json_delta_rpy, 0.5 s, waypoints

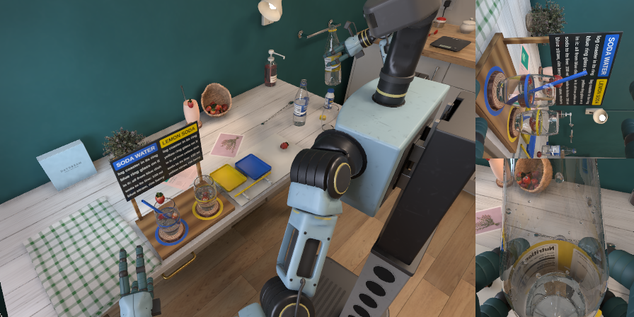R 427 -454 353, 77 22 -60, 24 -97 -4, 36, tips 18 -26 130, 19 26 130, -19 31 131, -19 -31 131. L 338 567 166, 86 -51 -7, 3 -8 100, 112, tips 19 66 131, 19 -66 131, -19 -66 131, -19 66 131. Base. Camera -102 639 823, 53 -54 -65, -73 -68 -4

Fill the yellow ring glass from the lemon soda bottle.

{"right": {"position": {"x": 64.0, "y": -95.1, "z": -126.2}, "rotation": {"roll": -0.7, "pitch": -8.8, "yaw": -8.7}, "grip": 0.19, "thumb": {"thumb_x": 0.0, "thumb_y": 12.2, "thumb_z": -3.0}, "index": {"index_x": 0.0, "index_y": -20.1, "index_z": -6.0}, "middle": {"middle_x": 0.0, "middle_y": -25.6, "middle_z": -7.2}, "ring": {"ring_x": 0.0, "ring_y": 26.0, "ring_z": -7.0}}, "left": {"position": {"x": 0.1, "y": 0.1, "z": -0.1}, "rotation": {"roll": 0.1, "pitch": 0.0, "yaw": 0.0}}, "base": {"forward": 0.0, "left": -0.2, "turn_left": 0.0}}
